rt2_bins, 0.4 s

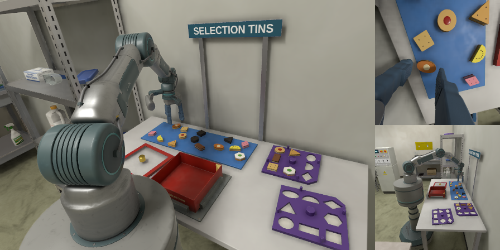R 718 175 53, -6 5 -100, -74 67 8, 54. Base. Camera -234 -356 611, 80 37 -48, 36 -93 -11

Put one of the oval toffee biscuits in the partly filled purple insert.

0 128 127 127 128 128 128 101 128 128 128
